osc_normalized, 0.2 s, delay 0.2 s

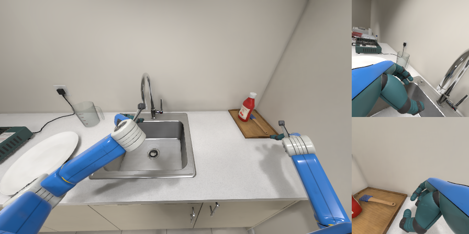R 550 -555 1010, 74 1 -67, 2 -100 0, 14, tips 17 26 107, 17 68 108, 6 44 74. L 582 160 1133, 80 -26 -54, -31 -95 0, 57, tips 15 -11 124, 21 -82 125, 4 -83 125. Base. Head -3 38. Camera 139 -6 1479, 79 -4 -62, -5 -100 0

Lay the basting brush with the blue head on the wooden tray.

done
